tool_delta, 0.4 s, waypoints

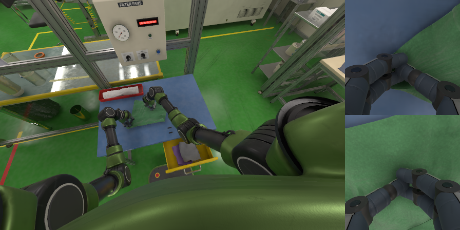R -173 831 501, 0 100 0, 98 0 -20, 0, tips 0 0 142, 12 1 145, -12 1 145. L -323 826 362, 0 100 0, 78 0 62, 0, tips 0 0 142, 12 -2 145, -12 -2 145. Base. Camera 1646, 0 88 47, 100 0 0

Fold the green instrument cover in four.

R499500504500500500500t500514491i500488494m500488494 L481482502500500500500t500486493i500513493m500514494 B500500500
